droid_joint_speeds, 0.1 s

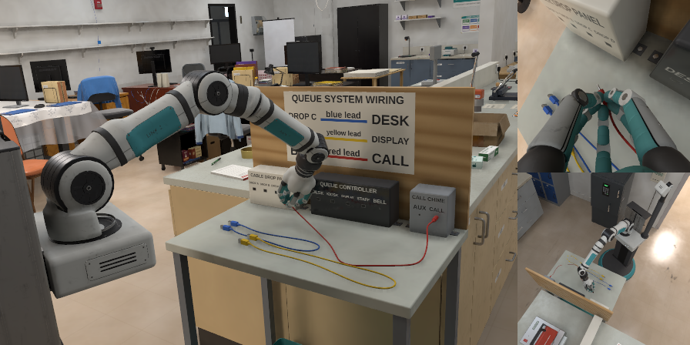R joints -5 61 65 45 57 71, 748 209 935, 4 60 -80, -4 -80 -60, 10, tips 0 -12 147, 12 -4 147, 9 10 147, -9 10 147, -12 -4 147. Torso joints 736. Base. Camera -148 -998 1467, 52 81 -28, 82 -56 -7

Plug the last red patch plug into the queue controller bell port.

[0.00, 0.00, 0.00, 0.00, 0.00, 0.00, 1.00, 0.000, 0.000, 0.000, 0.000, 0.000, 0.000, -0.011, -0.001, -0.001, 0.000, 0.000, 0.000, 0.000, 0.000, 0.000, 0.000, 0.000, 0.000, 0.00]
